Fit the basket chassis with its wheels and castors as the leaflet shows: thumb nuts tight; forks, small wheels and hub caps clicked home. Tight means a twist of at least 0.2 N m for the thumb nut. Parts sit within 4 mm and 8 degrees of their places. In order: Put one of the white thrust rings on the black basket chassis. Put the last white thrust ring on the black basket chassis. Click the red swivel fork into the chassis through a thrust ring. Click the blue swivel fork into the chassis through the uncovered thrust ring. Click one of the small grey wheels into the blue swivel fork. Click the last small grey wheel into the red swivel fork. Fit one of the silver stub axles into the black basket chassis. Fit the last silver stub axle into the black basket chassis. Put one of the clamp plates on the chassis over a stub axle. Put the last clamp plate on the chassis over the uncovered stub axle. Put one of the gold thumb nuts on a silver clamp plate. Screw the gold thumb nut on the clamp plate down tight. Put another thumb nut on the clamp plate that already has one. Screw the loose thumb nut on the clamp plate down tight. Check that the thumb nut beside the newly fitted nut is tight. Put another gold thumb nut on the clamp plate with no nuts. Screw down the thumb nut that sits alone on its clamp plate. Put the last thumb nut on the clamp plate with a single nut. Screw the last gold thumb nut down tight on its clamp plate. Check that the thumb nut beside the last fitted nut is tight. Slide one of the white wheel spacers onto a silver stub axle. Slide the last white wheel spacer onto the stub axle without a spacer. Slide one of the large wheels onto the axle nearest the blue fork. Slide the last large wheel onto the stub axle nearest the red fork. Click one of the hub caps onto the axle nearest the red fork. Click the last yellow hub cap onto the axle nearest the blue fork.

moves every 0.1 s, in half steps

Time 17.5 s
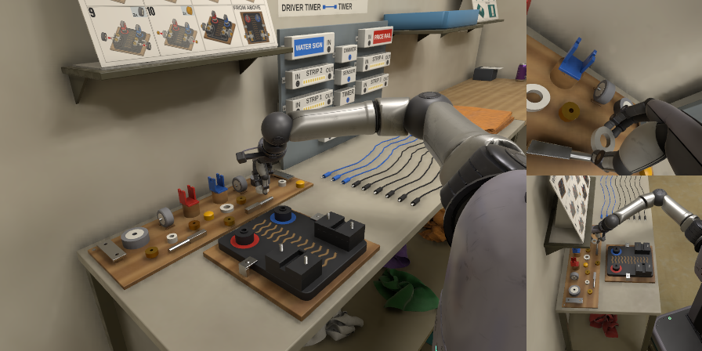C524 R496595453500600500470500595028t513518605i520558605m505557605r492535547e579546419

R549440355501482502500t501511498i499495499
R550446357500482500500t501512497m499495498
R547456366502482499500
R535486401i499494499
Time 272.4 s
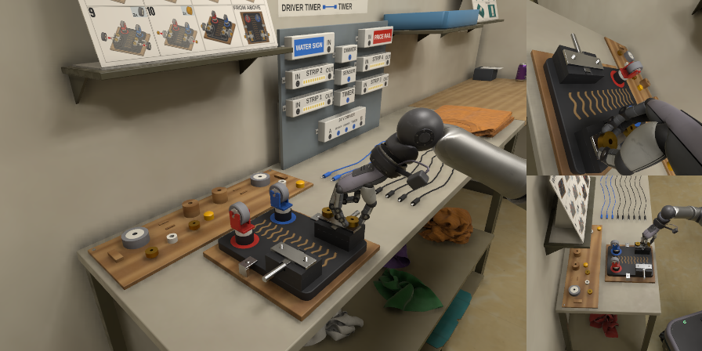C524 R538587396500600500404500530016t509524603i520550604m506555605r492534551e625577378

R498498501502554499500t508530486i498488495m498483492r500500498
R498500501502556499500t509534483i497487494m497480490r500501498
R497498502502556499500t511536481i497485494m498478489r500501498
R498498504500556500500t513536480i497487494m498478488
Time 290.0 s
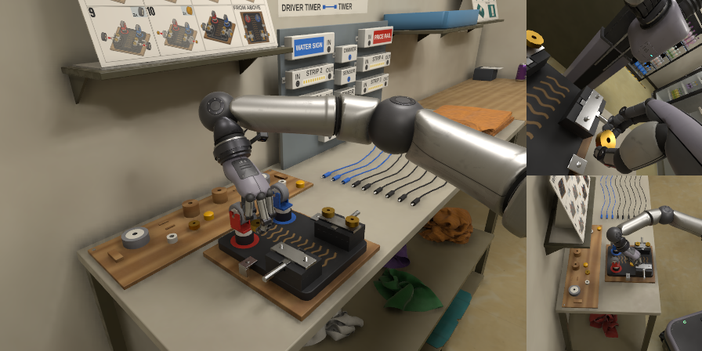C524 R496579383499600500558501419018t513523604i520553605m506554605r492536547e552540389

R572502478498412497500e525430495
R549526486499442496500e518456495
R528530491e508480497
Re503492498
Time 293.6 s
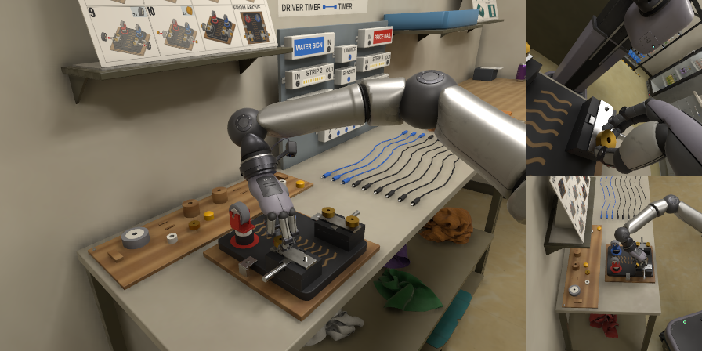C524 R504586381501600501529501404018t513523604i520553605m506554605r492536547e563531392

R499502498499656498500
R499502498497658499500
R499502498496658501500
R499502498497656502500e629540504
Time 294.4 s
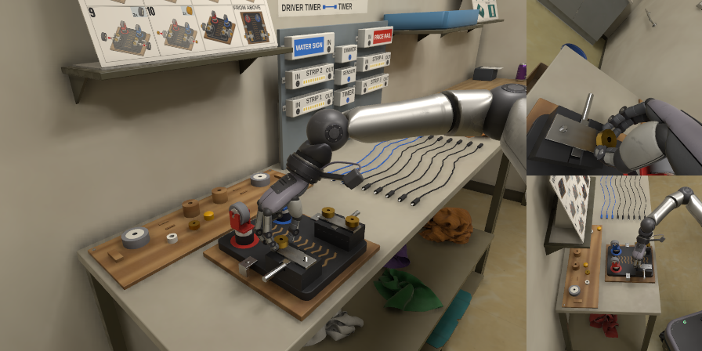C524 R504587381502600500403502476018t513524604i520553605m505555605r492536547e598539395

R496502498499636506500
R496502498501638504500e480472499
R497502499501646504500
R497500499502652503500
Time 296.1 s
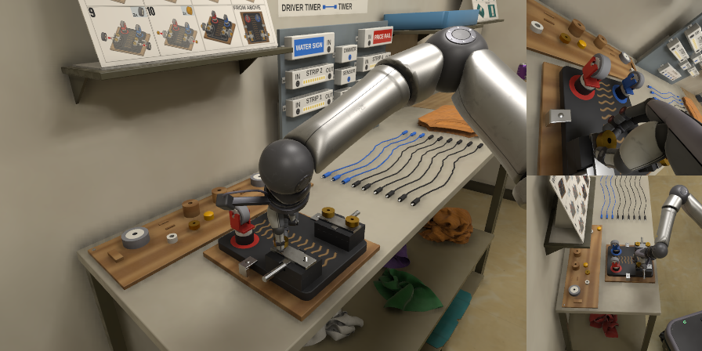C524 R504587381498600500507500600019t512523604i520553605m505555605r492536547e568516386

R501500497501408497500t500497500i500502500m500502500e578530529
R501500497501372497500t500496500i500503500m500503500
R502500499502356499500t500496500i500504500m500504500
R501498497501348502500m500503500e638604536
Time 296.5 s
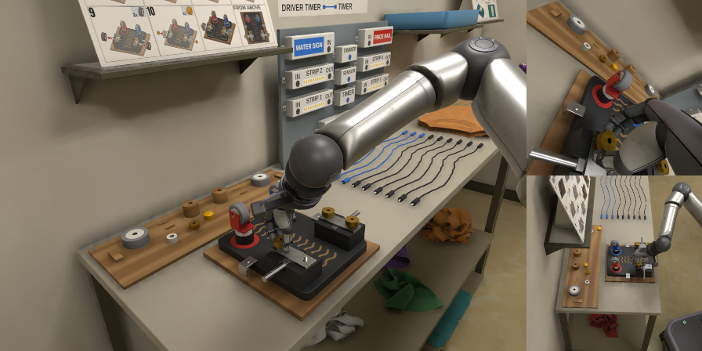C524 R504587381500600499462501593025t512519605i520555605m505557605r492536547e582522391

R499498496501346502500t500499500i500503500r500499503
R499498496502350503500i500503500r500498505
R499498498502356503500t501501500r500498506
R499498498503362505500r500499505
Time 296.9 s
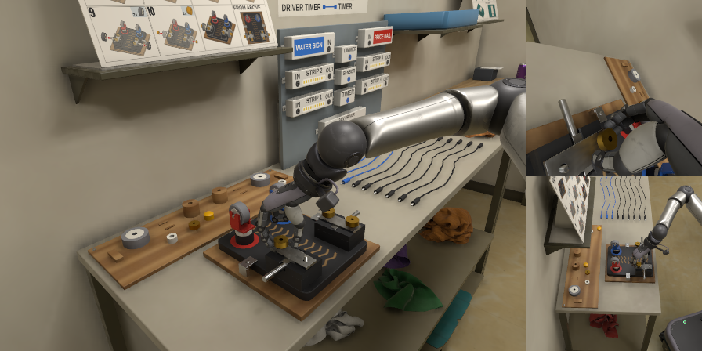C524 R504587381502600499404502528030t512518604i520560605m505560605r492534551e599538395

R497496499501364504500r500500504
R497498499501362504500
R496496501501358504500
R496496498499354506500
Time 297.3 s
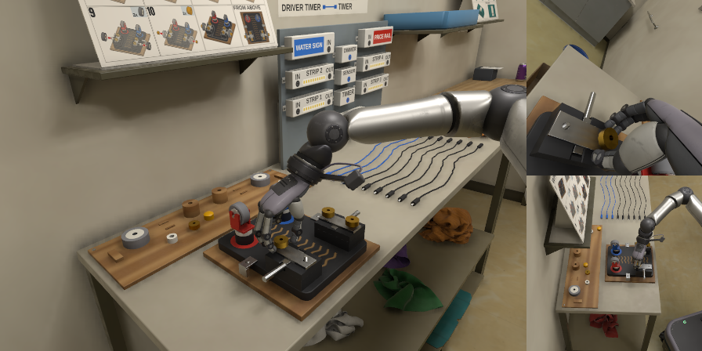C524 R505587381502600500410502456029t513518604i520560605m505560605r492534555e597538395

R495494496498350504500e399466504
R494496495497346502500
R495496493495344503500
R495496493495344503500
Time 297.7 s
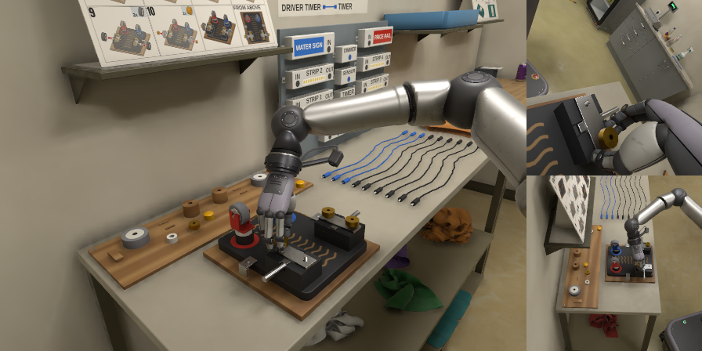C524 R504587382501600502470502405029t513518604i520560605m505560605r492534555e580533395

R497498492497344502500
R498498494498344501500t500505500i500495500m500495500
R499498496499344498500
R499496496499362498500t500505500i500495500m500495500
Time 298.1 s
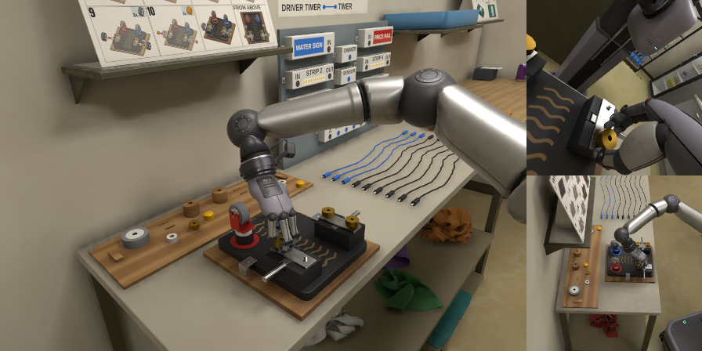C524 R504587381499600500551501414023t513522605i520557605m505556605r492534555e561530390

R501498497499404498500t500504500i500499500m500499500e448500480
R502498499499466498500t500501499i499498499m500499499
R502498499500540500500t499506498i499496499m500496498r500500499
R502498499500596500500t499509498i499495499m500495498r500500497
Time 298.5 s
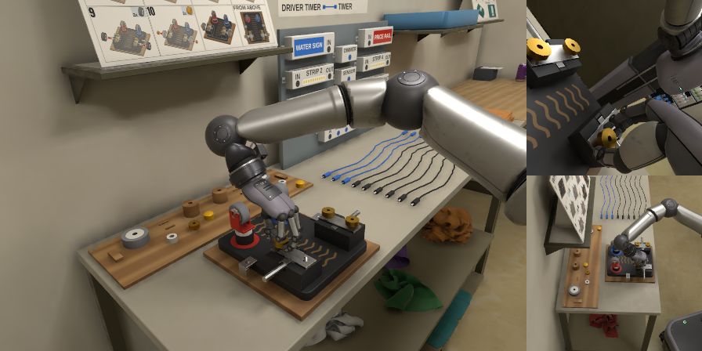C524 R504587381500600500575500434021t513523604i520556605m505556605r492534555e556530388

R501498497500632500500
R499498498500648500500t501508498
R499498498500654500500t502508498m500494498r500500498
R499498498497656499500t502510497i499495499r500500498e631522525
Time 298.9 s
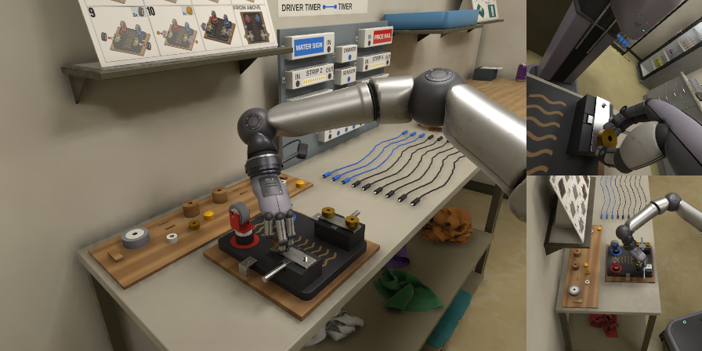C524 R504587381500600501512501401019t512524604i520555605m506556605r492534552e570531393

R499498498497656499500t502511497m499493498r500500498
R499498498497654502500r500500498
R499498498498650501500i499494498r500500498
R499498496499644503500t501510497r500500498
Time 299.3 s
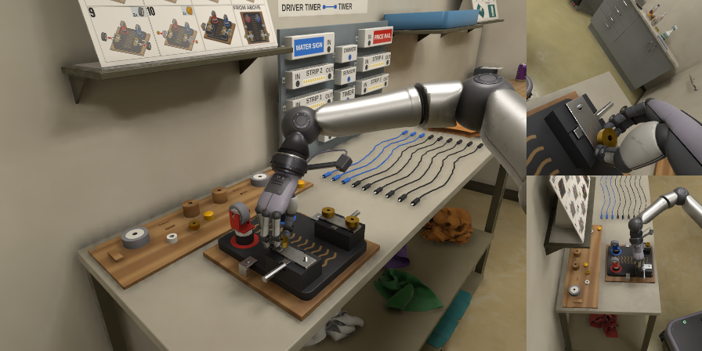C524 R504587381502600501434502424019t513525604i520556606m505556605r492534549e590535395

R498498497498640504500r500501498e579546495
R497496495499636506500
R498496497501634504500e530530499
R498496497501634504500e503506501
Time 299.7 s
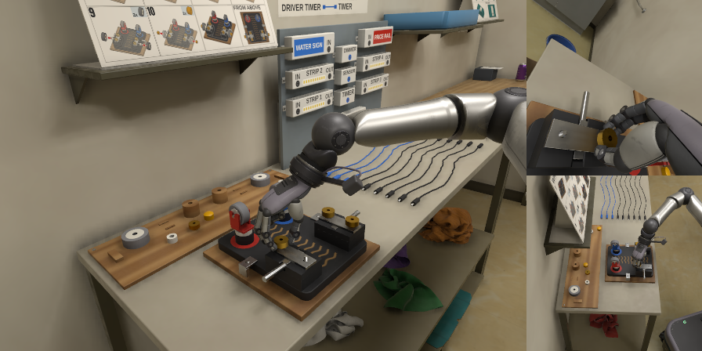C524 R504587381502600500401502488019t513524604i520555605m505555605r492535547e600541395

R496496498501640504500t500511497r499501499
R496496498501646504500e436434498
R496496498502652503500
R497496499502654503500
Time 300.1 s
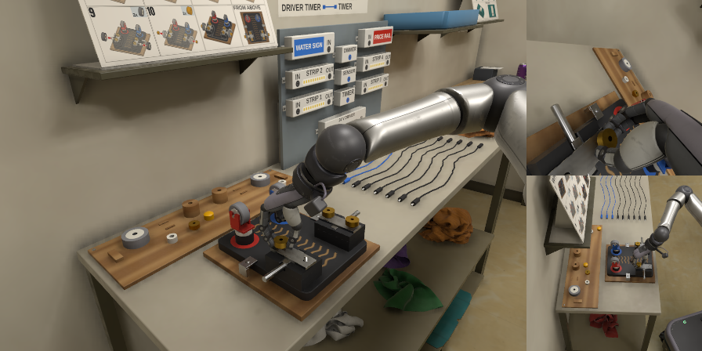C524 R504587381502600499414502552019t512524604i520555605m505555605r491536547e593533394

R497496499502656503500
R497496499504656502500
R499496498504630502500
R498496497503586501500
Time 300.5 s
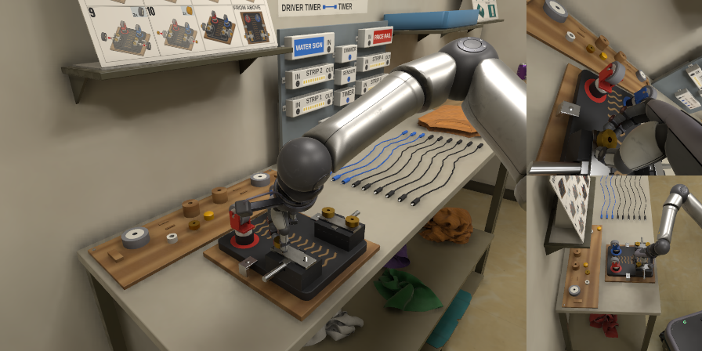C524 R504587381500600499489501599019t512523604i520554605m505555605r491536547e572519388

R499496498503544501500
hold
Rt503512496i499496499
hold
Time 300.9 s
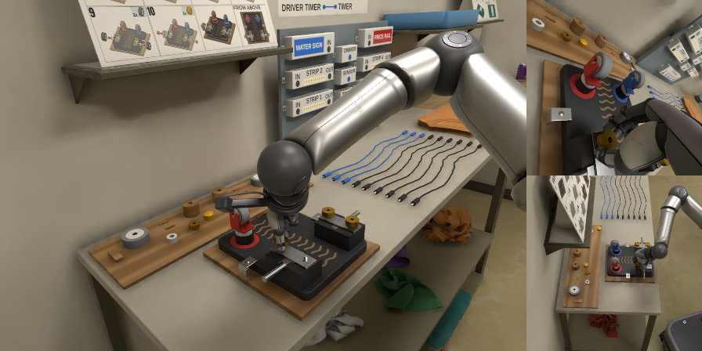C524 R504587381500600500508500600019t511523604i520554605m505555605r491536547e567517386

hold
Rt501506499i500498500m500497499
Rt499500500i501500500m500500501
R499498498t500499500i500501500m500502500
Rt500498500i500503500m500503500
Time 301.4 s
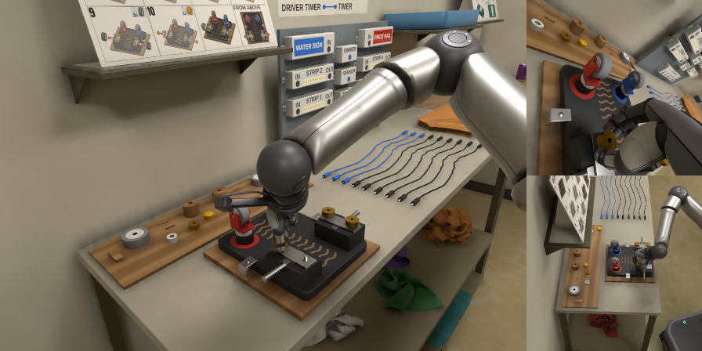C524 R504587381500600500508500600022t511522604i520555605m505556606r491536547e567517386

R501500497t500497500i500504500m500504499
Ri500503500
Ri500502500r500499502
Rt501499500r501498505
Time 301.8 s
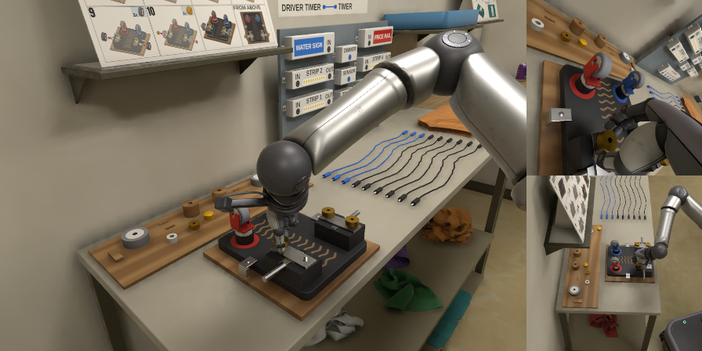C524 R504587381500600500508500600028t511519604i520559605m505560605r491535548e567517386

R501498497500476500500i500501500r501498507
R499498498500432500500i500501500
R502498499500390500500t501500500m501500500r500500504e602542537
R502498499500362500500
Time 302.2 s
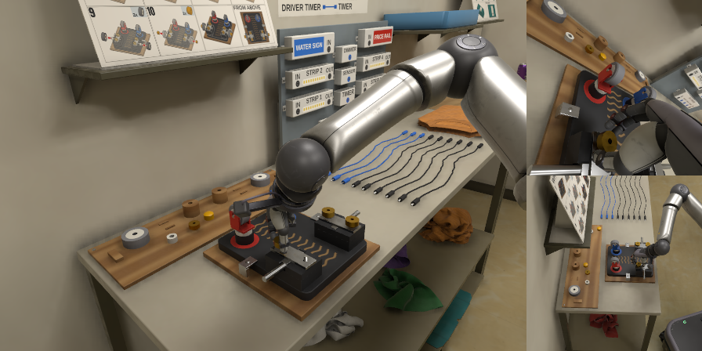C524 R504587381501600499472501596029t512519604i520560605m505560605r492534554e574519389

R502498496500350500500
R499498496501346502500
R498498494502348503500
R498498497502354503500
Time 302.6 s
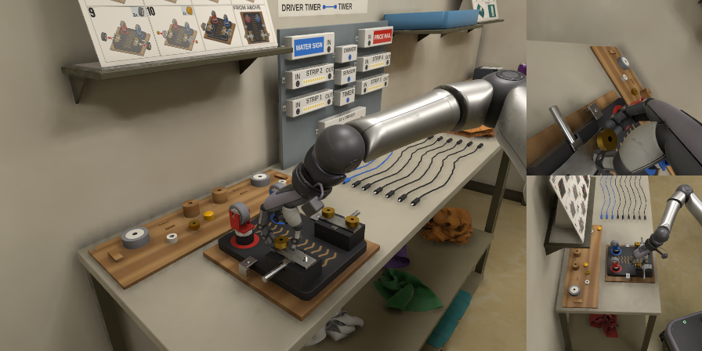C524 R504587381502600499411502546029t512519604i520560605m506560605r492534555e594533394

R499498498502358503500
R497498499501362504500
R497496499501364504500
R498496501501364504500e465486505
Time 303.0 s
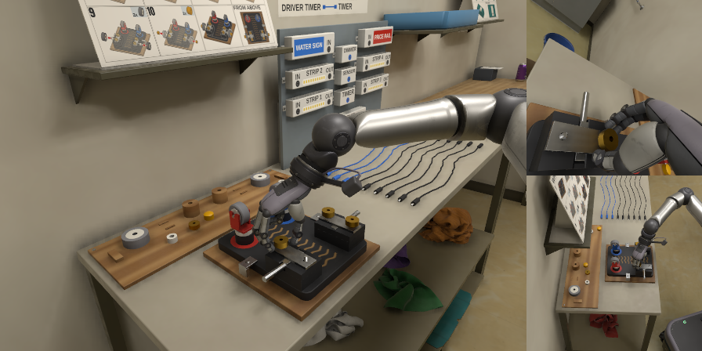C524 R504587381502600500404502474029t512519604i520560605m506560605r492534555e599541395

R497496499501362504500
R496496498498356504500
R495496496498350504500
R494496495495346503500
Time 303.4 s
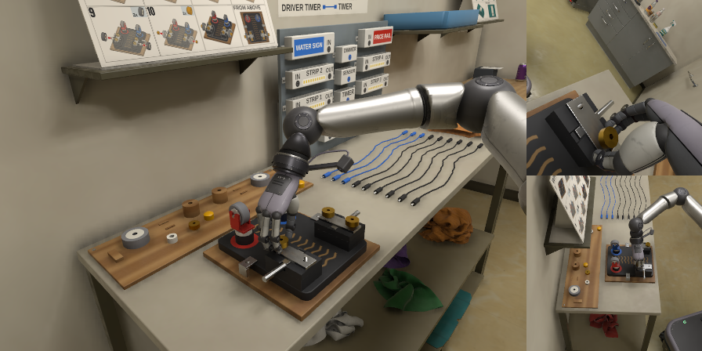C524 R504587382502600502449502414029t512519604i520560605m506560605r492534555e588535395

R495496493495344503500
R495496493497344502500e367486482
R498496494497344502500t500501500i500499500m500498500e374492475
R498498494497344499500t500504500i500495500m500495500
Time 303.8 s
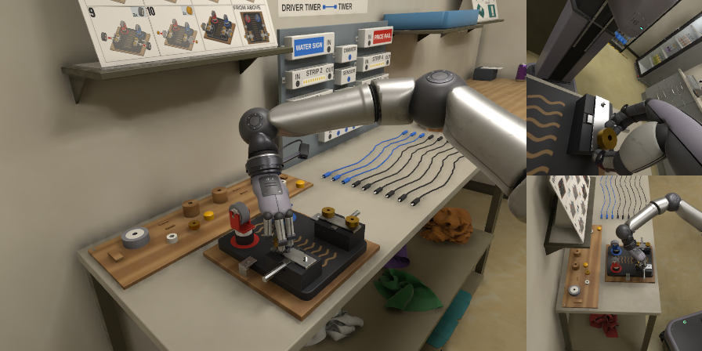C524 R504587381499600501529501404028t512519604i520559605m506559605r492534555e568532393

R499498496499346498500
R499498496499378498500t500504500i500495500m500495500
R501498497499424498500t500504500i499500500m500501500
R502498499500496500500t500501500i500498500m500499500
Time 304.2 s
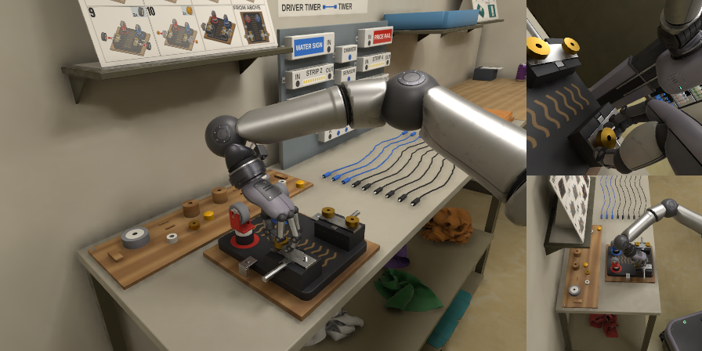C524 R504587381500600500578500437022t513522604i520557606m506556606r492534555e555531388

R502498499500564500500t500506499i499496499m500497499
R502498499502614499500t501510497i499493498m499494498r500500497e570510528
R502498499500640500500t501512497i499493498m499493497
R499498498500650500500t502512496i499493498m499492497
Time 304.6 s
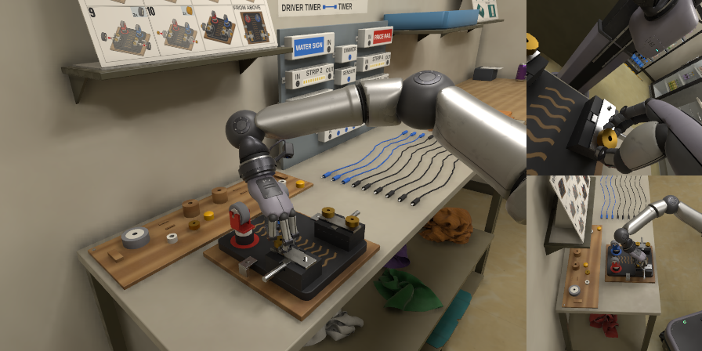C524 R504587381500600501543501410019t512524604i520555605m505555605r492534553e563531391

R499498498498654501500t502512497r500500498
R499496498498656501500r500500498
R499496498498656501500r500500498
R499496498497654502500e632536505
